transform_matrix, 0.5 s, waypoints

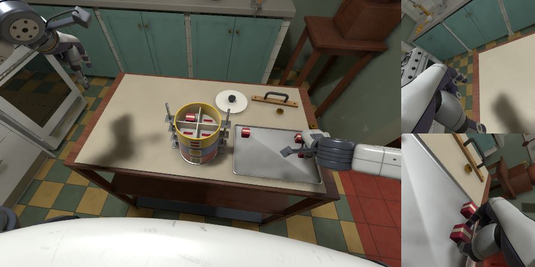R 465 -329 47, 4 -29 -96, 100 0 4, 14, tips 15 26 124, 15 66 125, 7 44 72, -10 40 63, -21 39 57. L 500 388 286, 0 0 -100, -92 -40 0, 59, tips 15 4 124, 15 -97 126, 6 -44 74, -10 -40 66, -22 -39 60. Base. Head 7 56. Camera 121 9 604, 56 7 -83, 13 -99 0
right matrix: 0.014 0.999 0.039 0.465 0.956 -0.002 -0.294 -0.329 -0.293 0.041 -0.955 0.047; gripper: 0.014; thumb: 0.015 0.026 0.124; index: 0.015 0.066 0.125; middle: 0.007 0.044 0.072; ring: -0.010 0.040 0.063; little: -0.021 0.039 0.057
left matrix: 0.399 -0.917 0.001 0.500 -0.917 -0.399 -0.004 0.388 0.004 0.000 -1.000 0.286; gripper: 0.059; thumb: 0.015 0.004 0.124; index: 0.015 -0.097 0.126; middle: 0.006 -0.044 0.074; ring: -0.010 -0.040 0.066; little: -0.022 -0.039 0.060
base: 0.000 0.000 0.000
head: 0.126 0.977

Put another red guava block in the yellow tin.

right matrix: 0.014 0.999 0.039 0.465 0.956 -0.002 -0.294 -0.329 -0.293 0.042 -0.955 0.082; gripper: 0.000; thumb: 0.015 0.035 0.122; index: 0.016 0.058 0.123; middle: 0.007 0.044 0.066; ring: -0.010 0.041 0.058; little: -0.021 0.040 0.053
left matrix: 0.399 -0.917 0.002 0.500 -0.917 -0.399 -0.004 0.388 0.004 0.000 -1.000 0.286; little: -0.021 -0.040 0.059
head: 0.129 0.976
